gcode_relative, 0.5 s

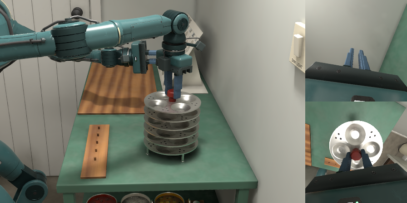R 616 -247 195, 1 0 -100, 39 -92 0, 30. L 667 13 224, 93 -37 7, 7 -1 -100, 16. Base. Camera 305 -1276 628, 22 89 -40, 97 -23 2

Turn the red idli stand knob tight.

T1 G91 G1 X-0.3 Y0.0 Z-4.7 A0.4 B0.3 C-55.8 S0.4
